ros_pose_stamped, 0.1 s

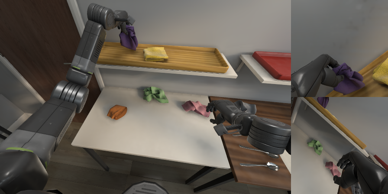R 411 -233 280, 33 6 -94, 93 16 34, 30, tips 15 24 124, 21 69 125, 4 69 125, -13 70 121, -27 71 110. L 736 203 504, 57 -5 -82, -82 8 -57, 7, tips 14 -36 124, 20 -58 126, 4 -58 126, -13 -52 123, -27 -51 110. Base. Head 8 46. Camera 72 10 707, 69 10 -72, 14 -99 0
right_pose: {position: {x: 0.4112, y: -0.2325, z: 0.2802}, orientation: {x: 0.634, y: 0.754, z: 0.132, w: 0.110}}
right_gripper: {position: 0.0305}
right_thumb: {thumb_x: 0.0148, thumb_y: 0.0239, thumb_z: 0.1242}
right_index: {index_x: 0.0209, index_y: 0.0692, index_z: 0.1251}
right_middle: {middle_x: 0.0041, middle_y: 0.0694, middle_z: 0.1254}
right_ring: {ring_x: -0.0127, ring_y: 0.0702, ring_z: 0.1214}
right_little: {little_x: -0.0274, little_y: 0.0715, little_z: 0.1096}
left_pose: {position: {x: 0.7362, y: 0.2035, z: 0.5036}, orientation: {x: -0.642, y: 0.706, z: -0.219, w: 0.205}}
left_gripper: {position: 0.0068}
left_thumb: {thumb_x: 0.0141, thumb_y: -0.0360, thumb_z: 0.1244}
left_index: {index_x: 0.0204, index_y: -0.0575, index_z: 0.1264}
left_middle: {middle_x: 0.0043, middle_y: -0.0581, middle_z: 0.1257}
left_ring: {ring_x: -0.0129, ring_y: -0.0517, ring_z: 0.1226}
left_little: {little_x: -0.0272, little_y: -0.0512, little_z: 0.1095}
base: {forward: 0.0000, left: 0.0000, turn_left: 0.000}
head: {pan: 0.141, tilt: 0.802}

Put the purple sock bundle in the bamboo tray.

right_pose: {position: {x: 0.4114, y: -0.2323, z: 0.2802}, orientation: {x: 0.633, y: 0.754, z: 0.132, w: 0.110}}
right_gripper: {position: 0.0308}
right_thumb: {thumb_x: 0.0148, thumb_y: 0.0240, thumb_z: 0.1242}
right_ring: {ring_x: -0.0129, ring_y: 0.0703, ring_z: 0.1221}
right_little: {little_x: -0.0273, little_y: 0.0715, little_z: 0.1096}
left_pose: {position: {x: 0.7490, y: 0.2030, z: 0.4863}, orientation: {x: -0.642, y: 0.704, z: -0.221, w: 0.207}}
left_gripper: {position: 0.0000}
left_thumb: {thumb_x: 0.0187, thumb_y: -0.0667, thumb_z: 0.1104}
left_index: {index_x: 0.0196, index_y: -0.0383, index_z: 0.1187}
left_middle: {middle_x: 0.0047, middle_y: -0.0485, middle_z: 0.1211}
left_ring: {ring_x: -0.0125, ring_y: -0.0494, ring_z: 0.1216}
base: {forward: -0.0001, left: 0.0000, turn_left: 0.000}
head: {pan: 0.143, tilt: 0.802}
